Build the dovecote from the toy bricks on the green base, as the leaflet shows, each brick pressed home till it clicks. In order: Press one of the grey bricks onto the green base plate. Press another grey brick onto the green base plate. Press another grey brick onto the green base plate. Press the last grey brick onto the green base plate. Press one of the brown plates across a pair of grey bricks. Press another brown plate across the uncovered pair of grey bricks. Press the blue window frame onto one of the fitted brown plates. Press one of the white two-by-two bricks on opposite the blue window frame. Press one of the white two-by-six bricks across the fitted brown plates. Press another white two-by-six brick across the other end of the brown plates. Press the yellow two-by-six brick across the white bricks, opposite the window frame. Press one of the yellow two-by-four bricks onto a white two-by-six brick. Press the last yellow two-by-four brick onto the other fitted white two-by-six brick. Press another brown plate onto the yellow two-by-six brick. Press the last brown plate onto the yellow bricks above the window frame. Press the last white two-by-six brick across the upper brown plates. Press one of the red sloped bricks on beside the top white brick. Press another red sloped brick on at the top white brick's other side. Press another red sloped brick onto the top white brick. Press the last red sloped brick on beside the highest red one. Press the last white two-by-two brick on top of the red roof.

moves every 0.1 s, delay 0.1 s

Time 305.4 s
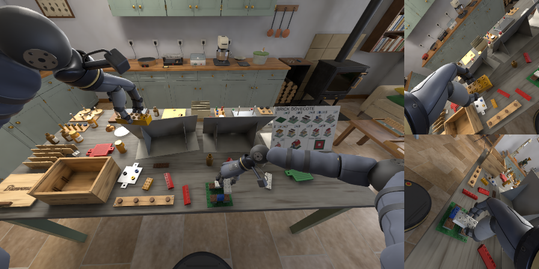C544 R530654325500600500400500495025t515526624i523567625m506566626r490542556l478541551e615577288 L450560330500600500486500401025t515474624i523433625m506433625r490457556l478458551e380552284 E500543

hold
hold
R502505497500498500500
R502511495500495500500
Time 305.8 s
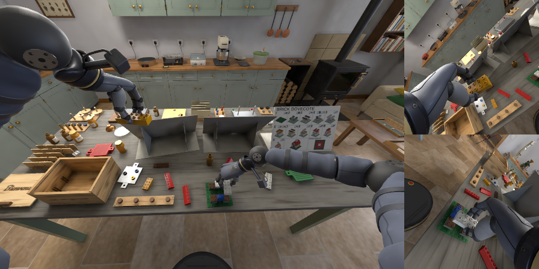C544 R530654325500600500400500495025t515526624i523567625m506566626r490542556l478541551e615577288 L450560330500600500486500401025t515474624i523433625m506433625r490457556l478458551e380552284 E500543

R501517496t502534486r500501499
R500519499
R500519500
R498516500
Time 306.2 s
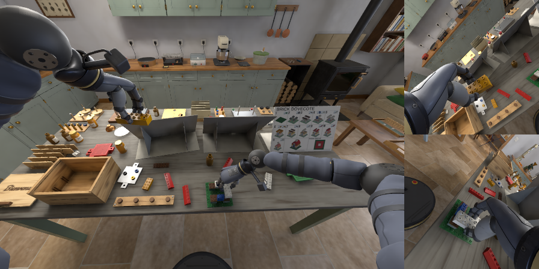C544 R530662323500600500400500490025t514526624i523567625m506566626r490543556l478541551e613581288 L450560330500600500486500401025t515474624i523433625m506433625r490457556l478458551e380552284 E500543

R499512500
R500507500e498501502
R500503500
hold
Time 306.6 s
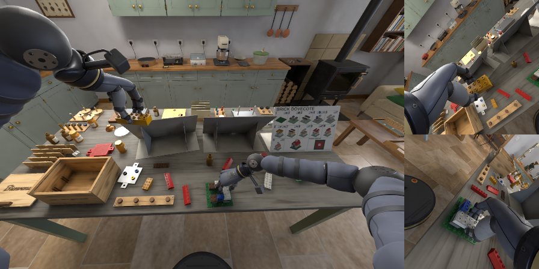C544 R530666324500600500400500490025t514526624i523566625m506566626r490543556l478541551e612583289 L450559330500600500486500401025t515474624i523433625m506433625r490457556l478458551e380552284 E500543

hold
R499501499500502500500
R499500499500503500500
hold
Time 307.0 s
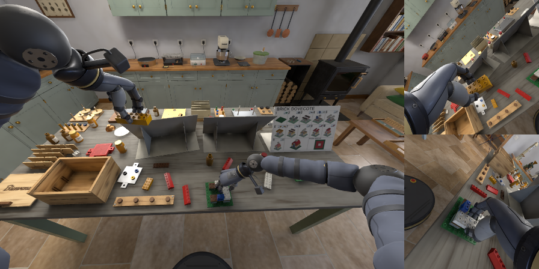C544 R530666323500600500400500493025t514526624i523566625m506566626r490543556l478541551e612582289 L450559330500600500486500401025t515474624i523433625m506433625r490457556l478458551e380552284 E500543

R500501500500500500500
R500501500500499500500
hold
hold
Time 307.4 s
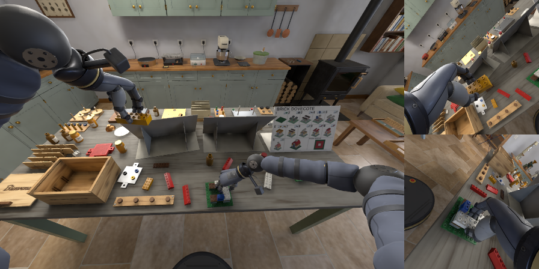C544 R530666323500600500400500492025t514526624i523566625m506566626r490543556l478541551e612582289 L450559330500600500486500401025t515474624i523433625m506433625r490457556l478458551e380552284 E500543

R501504500
R501508500
R501510500
R501513500
R500516500t505535486
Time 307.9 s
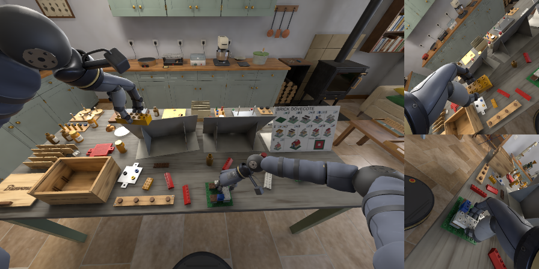C543 R530667324499600501400499492025t514526624i523566625m506566625r490543556l478541551e612584290 L450559330500600500486500401025t515474624i523433625m506433625r490457556l478458551e380552285 E500543

R500517500 L500501503
R501515500
hold
R502507499
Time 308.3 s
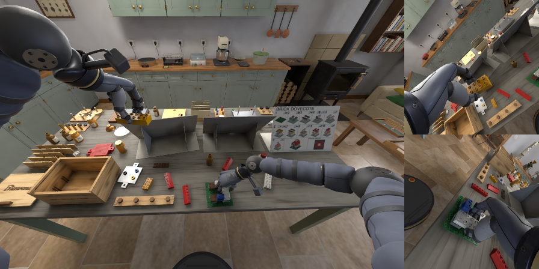C543 R529669324499600501400499492025t514524624i523565625m506565625r490543556l478541551e611585289 L449559330500600500486500401025t515474624i523433625m506433625r490457556l478458551e380552285 E500543

R502504499 Li498518493m499518491
R501500500
R501498500
R501497499
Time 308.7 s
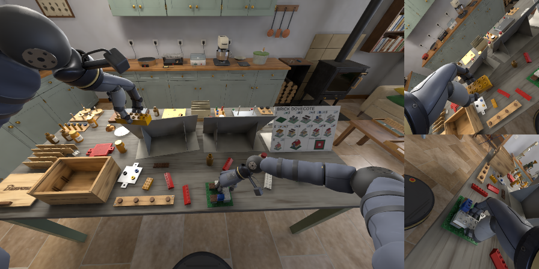C544 R530668324499600500400499492025t514525624i523565625m506565625r490543556l478541551e611584289 L449559330500600500486500401025t515474624i523434624m506434624r490457556l478458551e380552284 E500543

Lm500516493
hold
R500500500
Rt503527491i499488496m500486494
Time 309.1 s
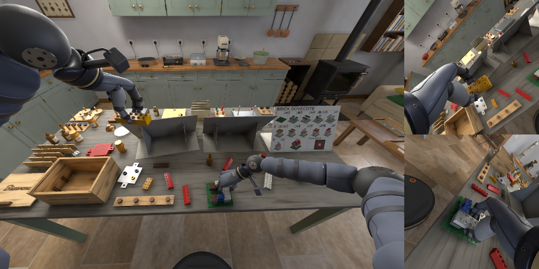C544 R530667323500600500400500492025t514525624i523565625m506565625r490543556l478541551e612584289 L449559330500600500486500401025t515475625i523434624m507434624r490457556l478458551e380552284 E500543

R500499500t501510498i500496499m500495498
Rt500499500i500501500m500501500
Rt500498500i499502500m499502500
R500499500t500497500i499503500m500503500
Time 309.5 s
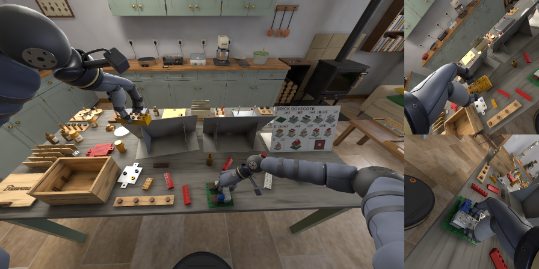C544 R530667323500600500400500492029t514523624i524567625m506567625r490543556l478541551e612584288 L450559330500600500486500401025t515475625i523434624m507434624r490457556l478458551e380552284 E500543

R500498500t500497500i500504500m500504500
R501495500t500496500i500506500m500506500r500499502l500499502
R504485501500502500500t501496500i501506500m500507500r500498506l500498505e506489499
R509475503500504500500r500499505l500499504e511483496
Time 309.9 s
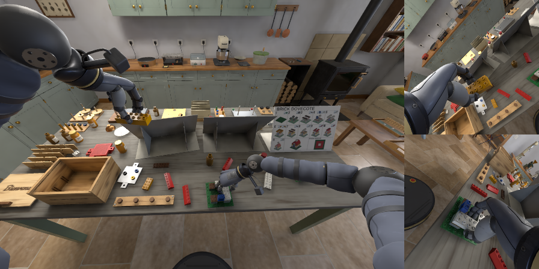C544 R530666323500600500400500492038t514519624i523572625m506572625r490542557l478541552e613582288 L450559330500600500486500401025t515475625i523434624m507434624r490457556l478458551e380552284 E500543

R526473507500507500500t501499500r500499503e520481486
R543478512500509500500i500501500r500500502l501499503e525484477
R554485515500511500500e525487473
R558490517499512500500r500500502l501499503e522490473
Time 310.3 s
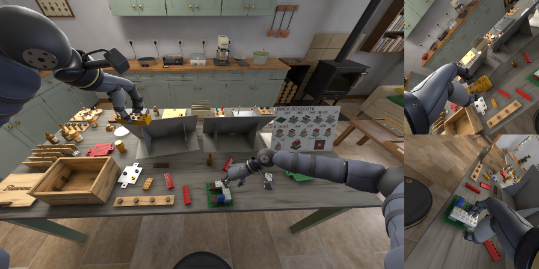C544 R540656326500600500400500502043t515517624i524575625m506576625r490541561l478540556e620576283 L450560330500600500486500401025t515475625i523434624m507434624r490457556l478458551e380552284 E500543

R559495517499512500500r500500502e518492475
R558499517500512500500r500500502
R558503517500512499500r500500502l500500501
R558507517500512499500
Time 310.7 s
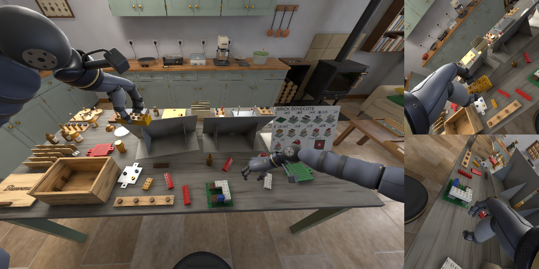C544 R568654335499600500402499522043t515517624i524575625m506576625r490541564l479539559e629573270 L450560330500600500486500401025t515475625i523434624m507434624r490457556l478458551e380552284 E500543

R554512516500511500500r500499501
R546517514500510500500r500499501
R530522509500508499500e497508503
R514524504500505499500e496507505
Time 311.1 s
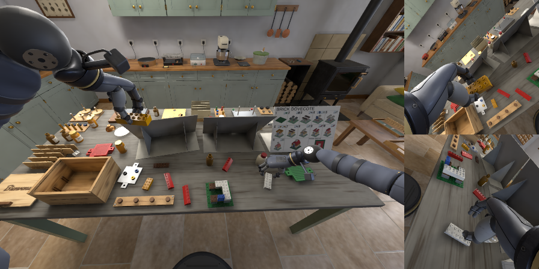C544 R590659341499600500407499537043t515517624i524575625m506576625r490540566l479539559e629575268 L449560330500600500486500401025t515475625i523434624m507434624r490457556l478458551e380552284 E500543

R504516501t500501500
Lt504466487i498516495m499516494
hold
hold
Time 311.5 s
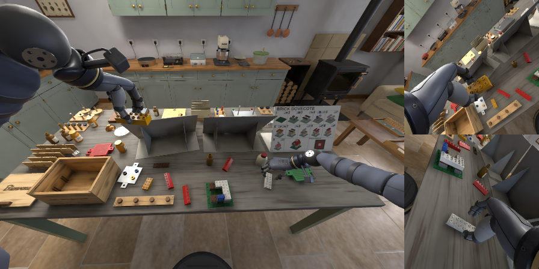C544 R592665342500600500408500539043t515518624i524575625m506576625r490540566l479539559e629576269 L449559330500600500486500401025t515475625i523434624m507434624r490457556l478458551e380552284 E500543

hold
hold
hold
R499500501
hold
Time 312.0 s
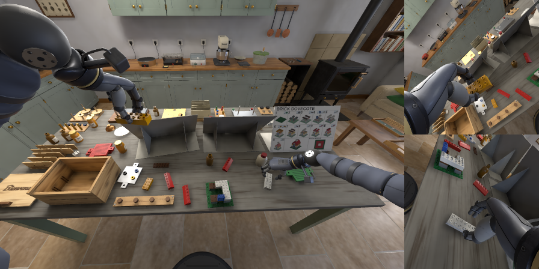C544 R592665342500600500408500539043t515518624i524575625m506576625r490540566l479539559e629576269 L450559330500600500486500401026t515474625i523434625m506434625r490457556l478458551e380552284 E500543

hold
hold
R500510498
R500521497t500504500i500497500m500496500
R500524498t500505500i500496500m500495500
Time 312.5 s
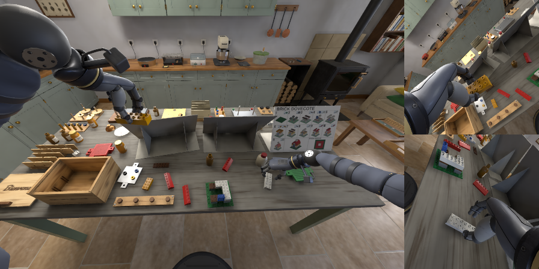C544 R592666342500600500408500539043t515518624i524575625m506576625r490540566l479539559e628577269 L449559330500600500486500401026t515474625i523434625m506434625r490457556l478458551e380552284 E500543

R500520500i500496500m500495500
R500512500t500504500i500496500m500495500
Rt500504500i500496500m500495500
Ri500496500m500495500
